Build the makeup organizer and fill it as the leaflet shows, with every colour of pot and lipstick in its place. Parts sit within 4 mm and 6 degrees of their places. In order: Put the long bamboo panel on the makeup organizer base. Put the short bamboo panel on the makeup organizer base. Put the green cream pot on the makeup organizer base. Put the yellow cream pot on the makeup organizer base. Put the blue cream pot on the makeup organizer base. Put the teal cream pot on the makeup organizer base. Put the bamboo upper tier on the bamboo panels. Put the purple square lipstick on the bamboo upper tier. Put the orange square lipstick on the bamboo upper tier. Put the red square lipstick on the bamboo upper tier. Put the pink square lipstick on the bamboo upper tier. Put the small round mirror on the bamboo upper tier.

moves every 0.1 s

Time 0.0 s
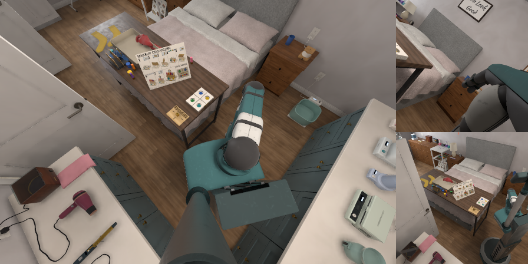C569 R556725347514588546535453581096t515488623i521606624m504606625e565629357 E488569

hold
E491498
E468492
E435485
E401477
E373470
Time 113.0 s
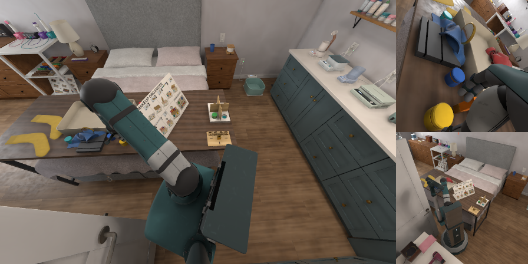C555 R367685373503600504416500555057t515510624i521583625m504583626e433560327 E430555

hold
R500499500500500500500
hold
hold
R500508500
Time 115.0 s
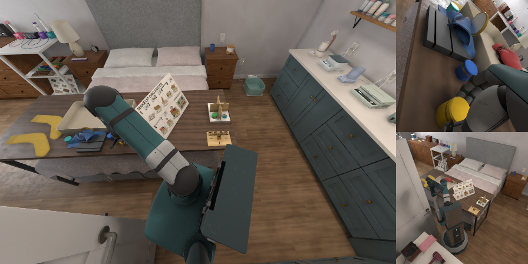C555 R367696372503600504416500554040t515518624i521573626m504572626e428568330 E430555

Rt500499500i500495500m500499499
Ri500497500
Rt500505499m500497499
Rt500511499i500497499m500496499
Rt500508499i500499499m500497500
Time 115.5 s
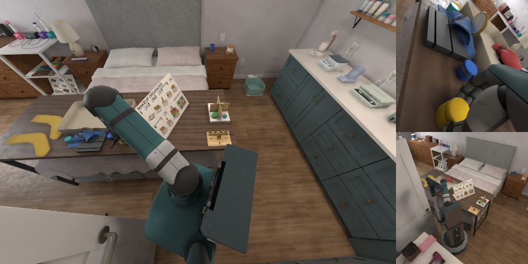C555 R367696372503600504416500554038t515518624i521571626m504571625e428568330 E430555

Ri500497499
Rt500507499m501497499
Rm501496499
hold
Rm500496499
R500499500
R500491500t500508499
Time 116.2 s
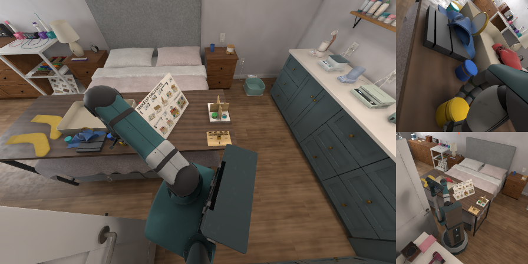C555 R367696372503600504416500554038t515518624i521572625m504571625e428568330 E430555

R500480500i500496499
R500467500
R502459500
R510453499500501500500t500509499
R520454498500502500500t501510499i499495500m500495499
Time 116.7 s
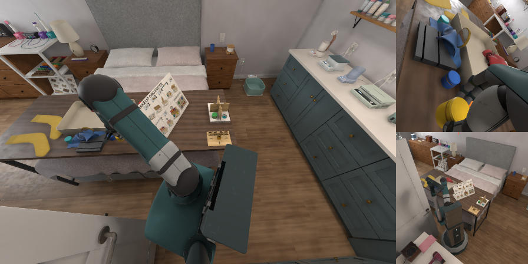C555 R370677372502600505417499555038t515518624i522571625m504571625e436556325 E430555

R536466497500504500500
R549481497500506500500i499495499
R556492497499507499500
R558496497499508499500
R559498497500509499500
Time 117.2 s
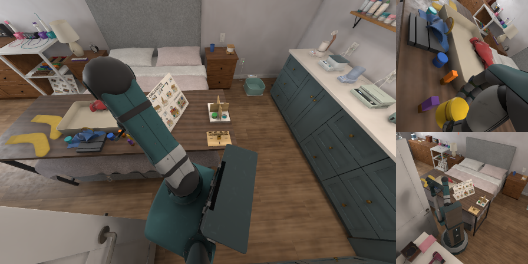C555 R395669370503600504424499565037t516519625i521571625m504571626e451543320 E430555

R559499498500510500500
R560499501500511499500
R560498504500512499500
R559498508500513499500t499509498
R559498511500514499500
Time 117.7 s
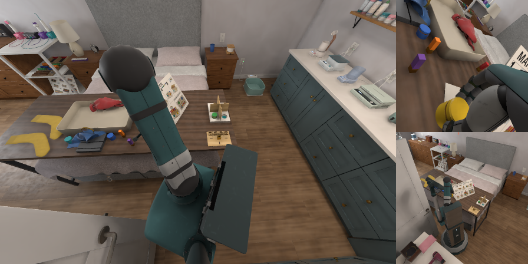C555 R424668371503600503438499579037t516518624i521571625m504571626e464536317 E430555

R558498518500516499500
R557498523500516499500
R555497528500517499500
R555497531500517499500
R555497532500516499500
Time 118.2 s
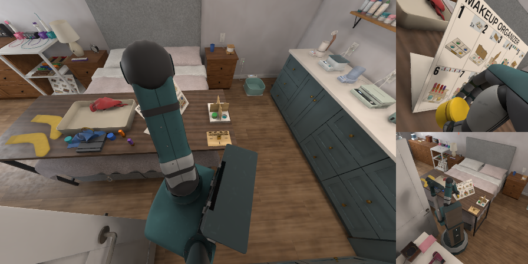C555 R451666383504600502463500593038t515518624i521571625m504571626e474535319 E430555

R556498531500516499500
R556497530500516499500
R556497529501515499500
R555497530501514499500
R554498532501514499500
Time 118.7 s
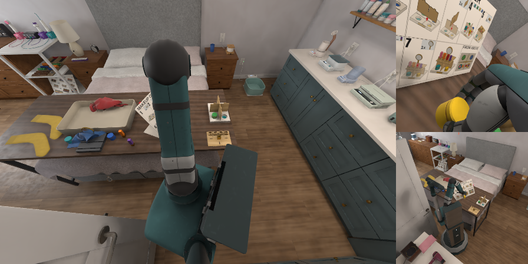C555 R477665398505600501489500599038t515518624i521571625m504571626e483536324 E430555

R553498535500513499500
R551498537500511499500
R549499538500510499500
R548499539501509500500
R547499540501509500500
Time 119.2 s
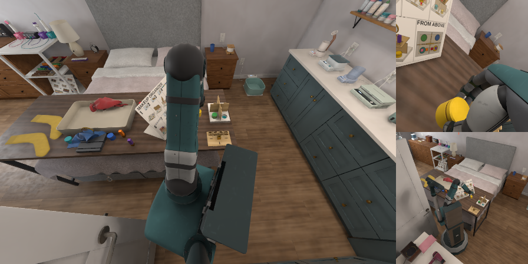C555 R501664417505600499507500600038t515518624i521571625m504571626e491542333 E430555

R546499540501508500500
R545499541500507499500
R544499541500506499500
R543499542501506499500
R543499542501505500500
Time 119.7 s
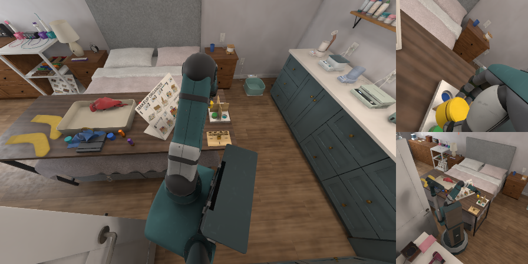C555 R520664436505600498518501598038t515518624i521571625m504571626e500552344 E430555

R543499542501505500500
R542499542501505500500
R542499542501504499500m500495498
R541500541501504499500
R538505538501504500500
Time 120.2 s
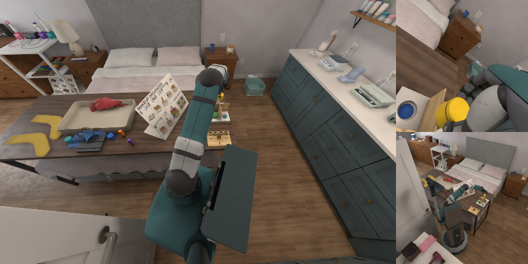C555 R543663459505600498527501596038t515518624i521571625m503571625e509569356 E430555

R533512533501503500500
R520518520
R508521508
R501514501
hold
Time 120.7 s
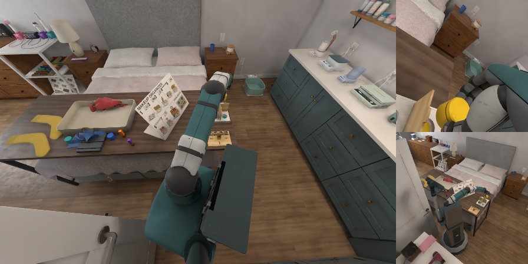C555 R550671466505600498529500596038t515518624i521571625m503571625e514584362 E430555

hold
hold
R500505498500499499500
R500510495
R500513493499499499500
R500514494499499499500
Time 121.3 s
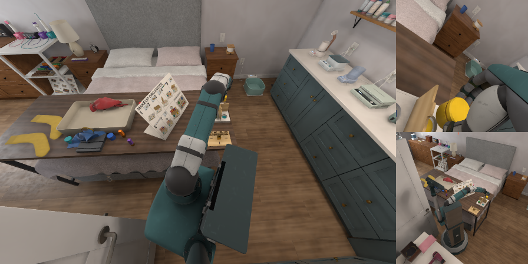C555 R550674464506600498528500596038t515518624i521571625m503571625e514584362 E430555

R500519496
R500523498
R500525500
R500525500
R500520500
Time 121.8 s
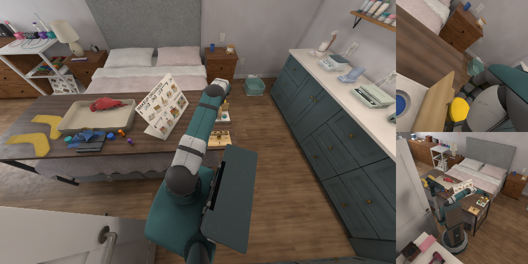C555 R550686463506600497527501596038t515518624i521571625m503571625e515590364 E430555

R500514500
R500510500
R500508500
R500507500t499510499i501496500m501495498
R500506500
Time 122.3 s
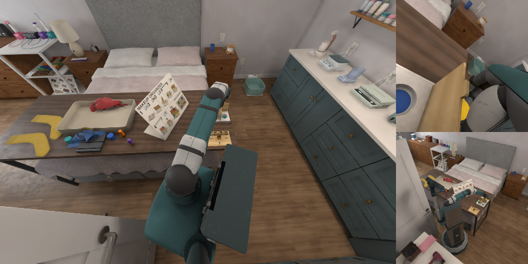C555 R550692464507600498527501596038t515518624i521571625m504571625e515595365 E430555

R500506500
R500505500
R500503500
hold
hold
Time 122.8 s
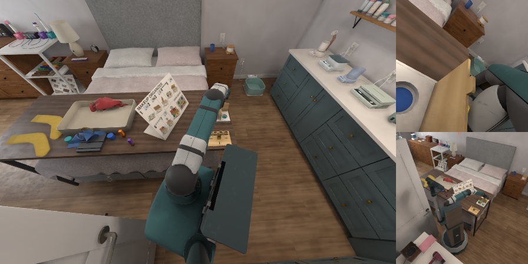C555 R550694464507600498527501596038t514518624i522571625m504571625e516596365 E430555

Rt500505499i500498499m500497499
R500501499t501500500i500501500m500499500
Rt500498500i500502500m500502500
Rt500496500i500504500m500504500
Rt500494500i500509500m500508500
Rt500496500i499507500m500507500
Rt501499500i499504500m500504500
Rt501501500
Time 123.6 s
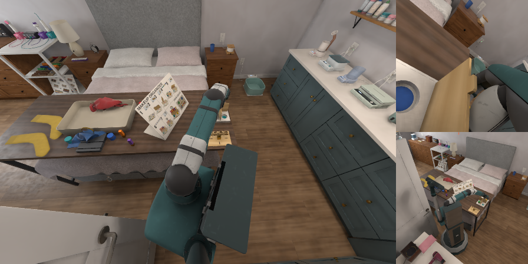C555 R550694463507600498527501596052t514512624i522580626m504579625e516596365 E430555

Rt501502500
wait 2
R500490500
R500480500
R500472500
R499470500
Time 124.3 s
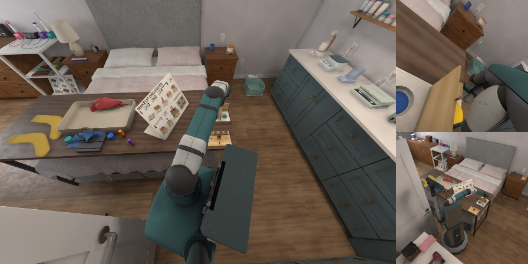C555 R550687463507600498527500596050t515514624i521580626m504580625e515591364 E430555

R500466500
R498464498t500496500i500504500m500504500
R490463491499499500500
R480465482499498500500i500503500
R470477471500497500500
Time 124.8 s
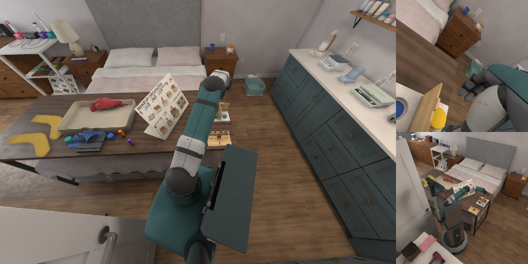C555 R546669460507600498526501597057t515511624i521583626m504583625e512576359 E430555

R463491464500496500500
R459500461499495500500
R459501461499495500500
R458501462499494500500
R458501461499494500500
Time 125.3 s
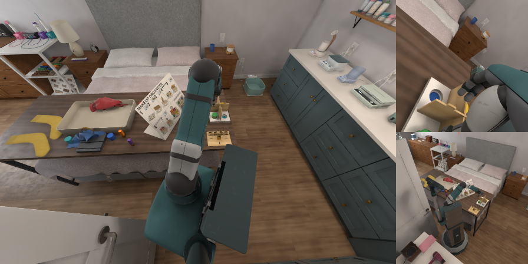C555 R527667441508600499517500598057t515511624i521583626m504583625e503556348 E430555

R458501461499494500500
R458501462499494500500
R458501462499493500500
R457501462499493500500
R457501463499492500500
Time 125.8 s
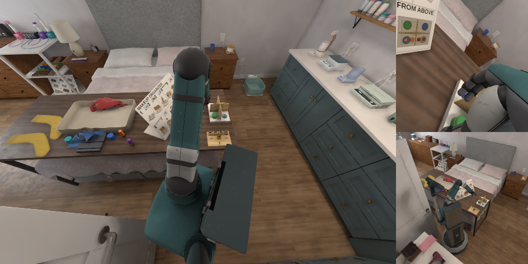C555 R506667420509600499506500600057t515511624i521583626m504583625e494545338 E430555

R457501463500492500500
R456501464500491500500
R455501464499490500500
R454501465499489500500
R453501466500488500500
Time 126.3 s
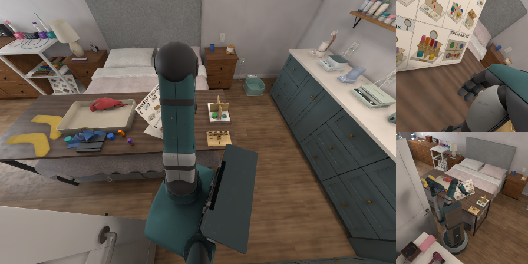C555 R487668403509600501491500600057t515511624i521583626m504583625e486539329 E430555

R451501468500487500500
R450501469499486500500
R449501471499485500500
R448501472500485500500
R447501473500484500500
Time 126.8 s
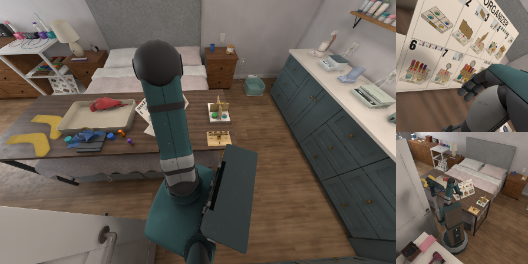C555 R461668386510599504464500593057t515511624i521583626m504583625e478536322 E430555

R447501472500483500500
R447501471500483500500
R447501470500483500500
R447502469500483500500
R447502469500483500500
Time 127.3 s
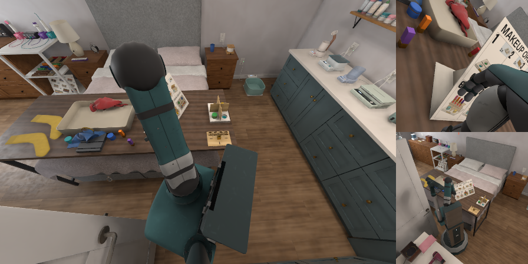C555 R438668373510599507440500580057t515511624i521583626m504583625e469535317 E430555

R447501471500483500500
R445501473500483500500
R444501475500484500500
R443501477500485501500
R443501478500485501500
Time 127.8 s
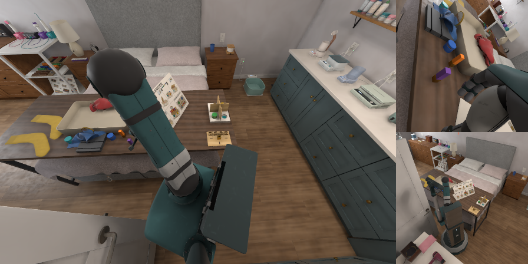C555 R410669359508599510418500557057t515511624i521583626m504583625e459537314 E430555

R443501479500486500500
R442501480500487500500
R442501481500488501500
R443501482500489501500
R444501482500489501500
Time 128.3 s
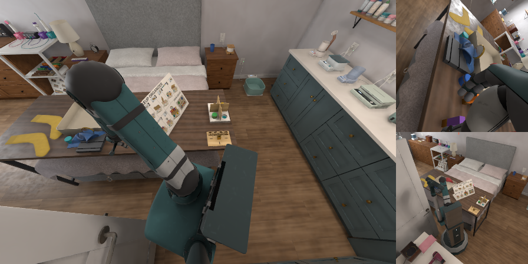C555 R382670350506599512407501538057t515511624i521583626m504583625e446542312 E430555

R445501483501490501500
R449501485500492501500
R460500488500494500500
R472500491500496501500
R485499495500498501500
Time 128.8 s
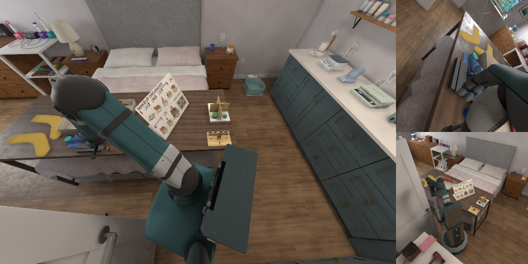C555 R362670344504599513403501526057t515511624i521583626m504583625e436548310 E430555

hold
R499500499
hold
B501500499
B510500491
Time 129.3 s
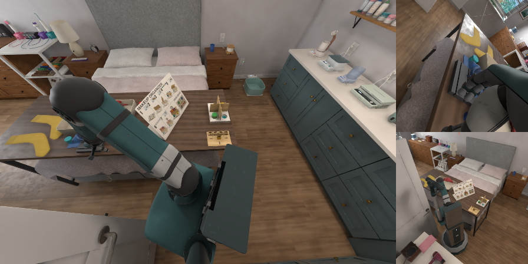C555 R359670343503599513403500525057t515511624i521583626m504583625e435548310 E430555

B525499475
R498501502 B540499459
R497503503 B549498451
B550498451
B542498458
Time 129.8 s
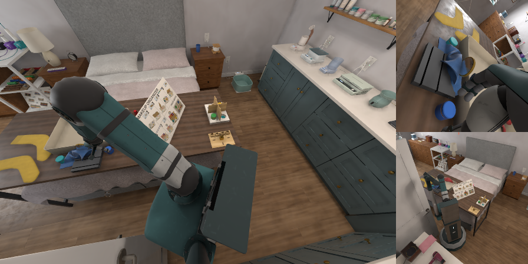C555 R359670344504599513403500525057t515511624i521583626m504583625e438548308 E430555

R501499500 B527499474
R502498499
hold
R502498498
hold
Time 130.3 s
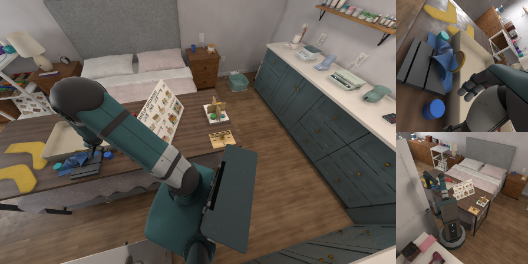C555 R359670343503599513403500525057t515511624i521583626m504583625e435548310 E430555

hold
hold
hold
hold
R495509503
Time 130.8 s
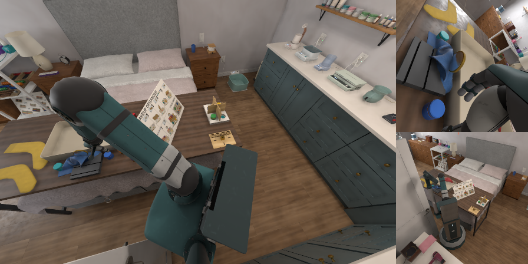C555 R359670343503599513403500525057t515511624i521583626m504583625e436548310 E430555

R491518505500501500500
R485528507499501500500
R482531508499501500500
R485528507499501501500
R490520505500501501500
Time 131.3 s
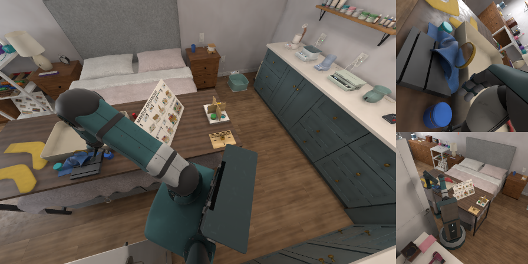C555 R352684347504599512404500527057t515511624i521583626m504583625e426559314 E430555

R495510503
hold
hold
hold
R500507500
R500515500
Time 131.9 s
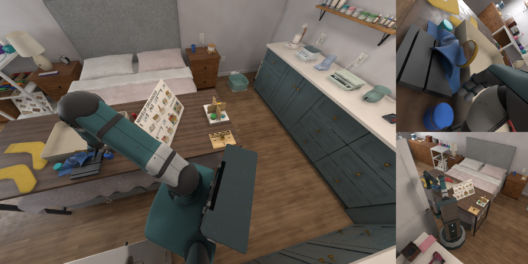C555 R351686347503599512404500527057t515511624i521583626m504583625e424562316 E430555

R500520500
R500520500
R500518500
R501515500
R501508500
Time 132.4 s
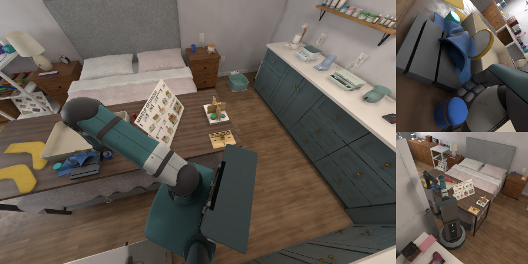C555 R351696347503599512404500527057t515511624i521583626m504583625e420568317 E430555

R500503500
hold
hold
Rt500506500i500495500m500495500
hold
Ri500495500m500495500
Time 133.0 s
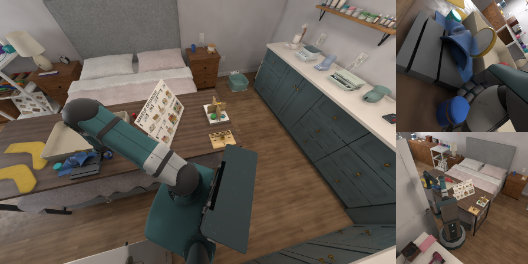C555 R351696347503599512404500527050t515514624i521580626m504580625e420569318 E430555

Rt500504500i500495500m500495500
Rt500504500i500495500m500495500
Ri500495500m500495500
Rt500504500i500494500m500495500
Rt500499500i500499500m500495500
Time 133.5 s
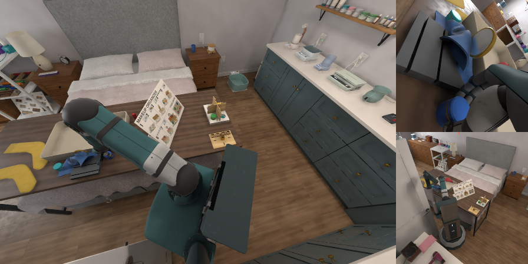C555 R351696347503599512404500527040t515518625i521573626m504573625e420569318 E430555

Rt500501500i500498500m501500500
Rt500506499i500497499m500500499
Rt501511498i500494499m500499499
hold
Rt501510499i500494499m500497500
